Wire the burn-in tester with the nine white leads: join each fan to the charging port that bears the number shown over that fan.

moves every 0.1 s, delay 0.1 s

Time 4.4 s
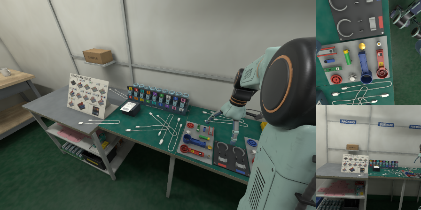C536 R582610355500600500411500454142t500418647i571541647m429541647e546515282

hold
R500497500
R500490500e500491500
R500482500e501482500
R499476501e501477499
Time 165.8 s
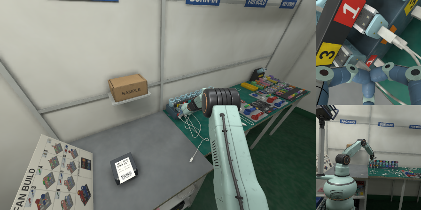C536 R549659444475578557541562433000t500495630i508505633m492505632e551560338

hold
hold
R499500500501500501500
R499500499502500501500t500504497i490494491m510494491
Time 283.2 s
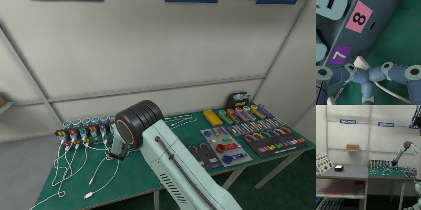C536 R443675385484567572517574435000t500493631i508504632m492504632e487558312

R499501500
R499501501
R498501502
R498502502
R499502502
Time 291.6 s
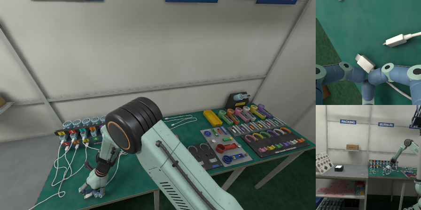C536 R418678310455585472573553544005t500487629i508504627m492505628e486551303

R498509499i504502502
R499505499m498502501
Rm497503502
R498505499500500500500i503502502
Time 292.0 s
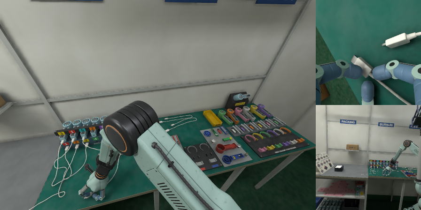C536 R417682310455585473573553544016t500482633i514507631m487507631e484553304

Ri503503502m496504503
Ri504503503
Rm495505504
Ri504504503
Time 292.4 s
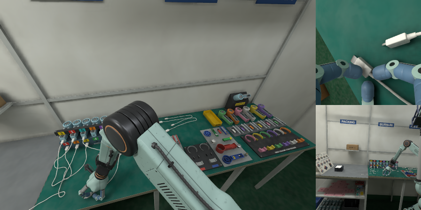C536 R417682310455585473573552544016t500482633i514507631m487507631e484553304

R498504500m494506505
R497502500i505504504
R497500500
Ri505504503m494505504
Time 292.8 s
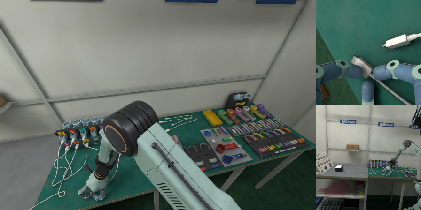C536 R417681310455585473573552544018t500482633i514509632m486508632e484553304

R498502500i505503503
R499503500
Rt500505500i498498501m501499502
Ri496497500m503497501
Rt500505500m504497500
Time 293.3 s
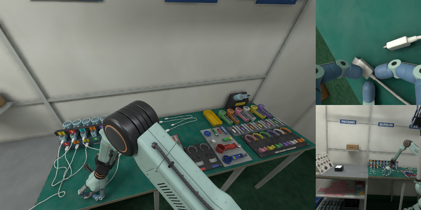C536 R417681310455585473573552544019t500483633i516509633m485509633e484553304

Rt500504500i495498500m505498500
Rt500504500i495498500m505498500
Rt500504500i495498500m505498500
Rt500500499i499500499m501500499
